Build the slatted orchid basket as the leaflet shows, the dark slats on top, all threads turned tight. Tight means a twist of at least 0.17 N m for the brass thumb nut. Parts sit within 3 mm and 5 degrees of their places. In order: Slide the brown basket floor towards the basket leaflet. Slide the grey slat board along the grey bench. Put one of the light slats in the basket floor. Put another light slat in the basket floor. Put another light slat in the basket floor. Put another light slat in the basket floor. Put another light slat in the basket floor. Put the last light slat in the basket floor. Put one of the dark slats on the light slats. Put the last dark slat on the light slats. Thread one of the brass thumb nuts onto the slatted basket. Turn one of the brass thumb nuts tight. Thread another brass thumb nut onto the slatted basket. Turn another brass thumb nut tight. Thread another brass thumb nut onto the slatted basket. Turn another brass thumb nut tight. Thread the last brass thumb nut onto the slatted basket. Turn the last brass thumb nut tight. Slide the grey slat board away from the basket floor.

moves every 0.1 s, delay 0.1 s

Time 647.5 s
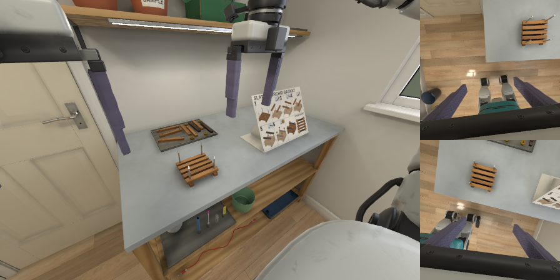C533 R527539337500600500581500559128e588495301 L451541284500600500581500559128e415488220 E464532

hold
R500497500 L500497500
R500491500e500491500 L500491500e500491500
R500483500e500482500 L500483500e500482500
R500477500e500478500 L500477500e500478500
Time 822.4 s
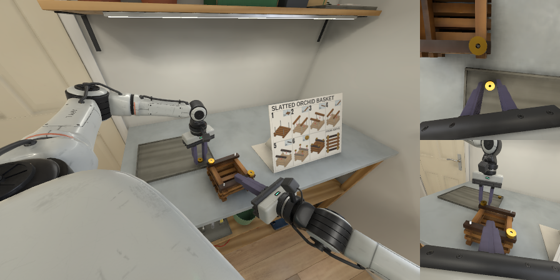C541 R524613323449541576583500556000e604570214 L489634361500600500415500447035e421547335 E543540

hold
hold
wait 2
L500487500
L501473500500498500500
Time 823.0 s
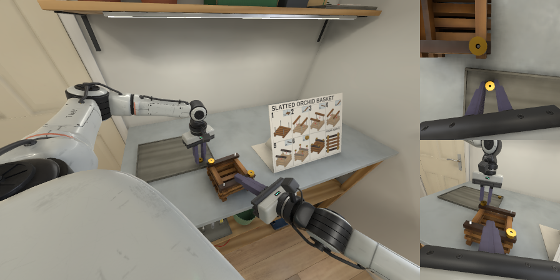C541 R524613323449541576583500556000e604570214 L489634361500600500415500447024e421547335 E543540

L502460496500492500500
L505452491500484501500e498487498
L509455484500470501500e501486500
L513465477500457501500e505488502
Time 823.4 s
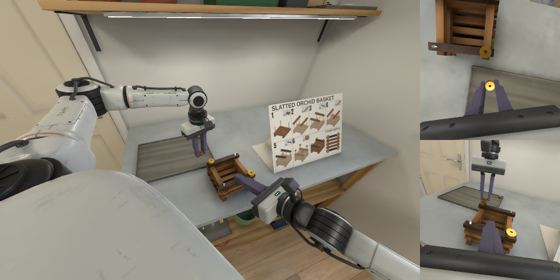C541 R524613323449541576583500556000e604570214 L490618359500600500423500437024e419544335 E543540

L515479473499450500500
L516489472499448500500
L516496471499447500500
L516500471500446500500
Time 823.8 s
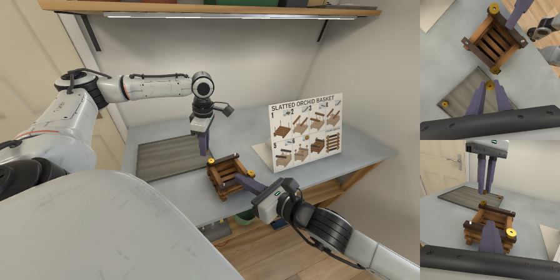C541 R524613323449541576583500556000e604570214 L496607348500600500482500402024e422540336 E543540

L516501471500445500500e514496505
L517500472499446500500e515494505
L516500472499446500500
L516500471500446500500
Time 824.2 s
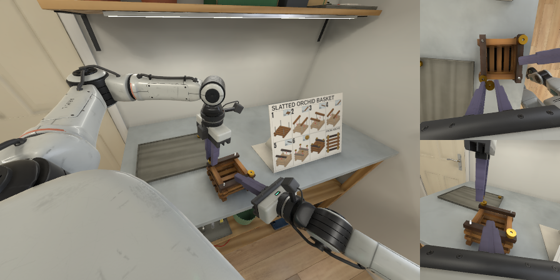C541 R524613323449541576583500556000e604570214 L502606336499600501551501414024e428538338 E543540

L516500471500446500500
L515501472500447499500
L513501476500454499500
L511502481499464500500e516495503
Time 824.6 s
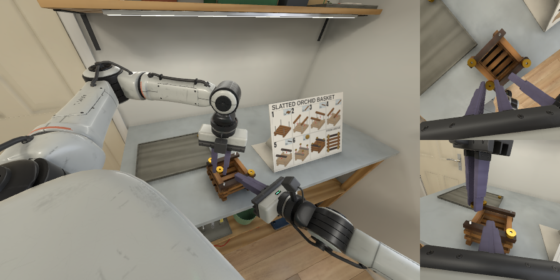C541 R524612323449541576583500556000e604570214 L509606322499600501599501487024e437536340 E543540

L507508489499477500500
L503513495500488500500
L501510498
L501504500500499499500
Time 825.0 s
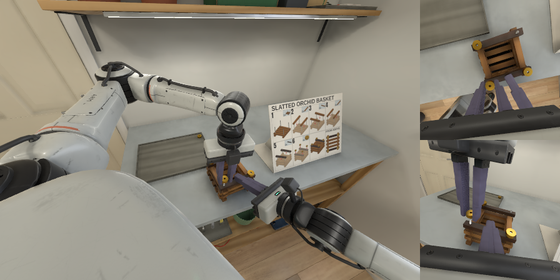C541 R524613323449541576583500556000e604570214 L512610316499600500597501524024e442537341 E543540

hold
hold
hold
L499501500
L499503499
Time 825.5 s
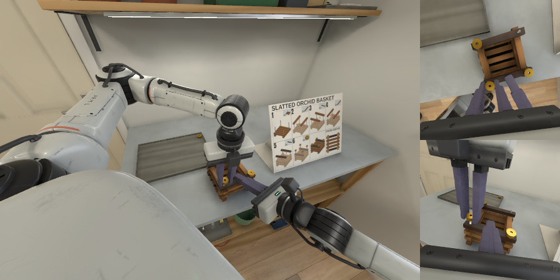C541 R524613323449541576583500556000e604570214 L513611316500600500597500525024e442537341 E543540

L499505499
L500506500
L500507500
L500507500
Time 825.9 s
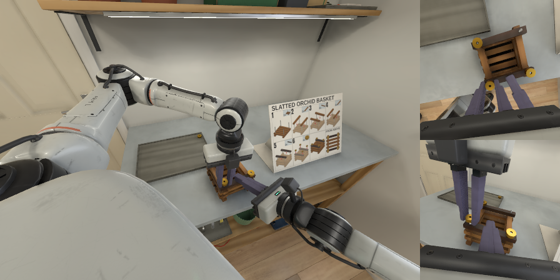C541 R524613323449541576583500556000e604570214 L512613316500600500597500525024e442538341 E543540

L500505500
hold
hold
L500502500499522500500
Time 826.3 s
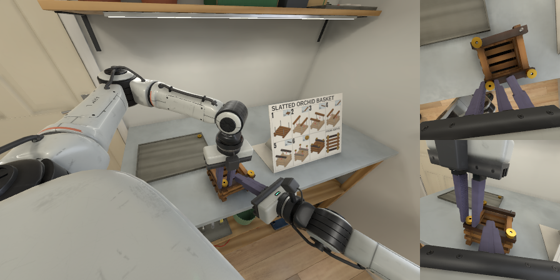C541 R524613323449541576583500556000e604570214 L512614316500600500597500525024e442539341 E543540

L500502500499545500500
L500502500500554500500e501500500
L500502500500554500500
L500502500500554500500
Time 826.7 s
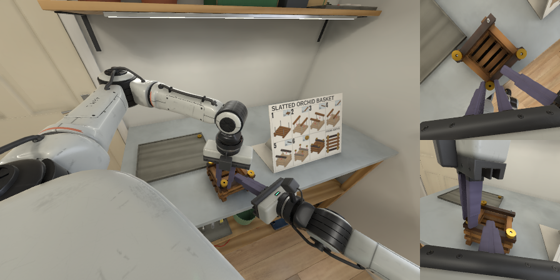C541 R524613323449541576583500556000e604570214 L512614316500600500593500464024e442540341 E543540

L500502501500554500500e499499500
L500502501500555500500
L500502501500555500500
L500502501500554500500
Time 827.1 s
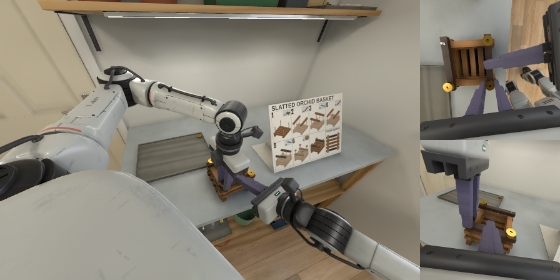C541 R524613323449541576583500556000e604570214 L512614316500600500538500407024e442539341 E543540

L500502501500554500500e500500500
L500502501500554500500
L500502501500554500500
L500502501500555500500e500501500
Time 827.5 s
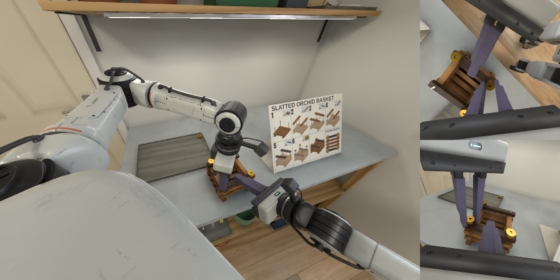C541 R524613323449541576583500556000e604570214 L512614316500600500460500409024e442540341 E543540

L500502501500555500500
L500502501500554500500
L500502501500554500500e500500500
L500502501500554500500
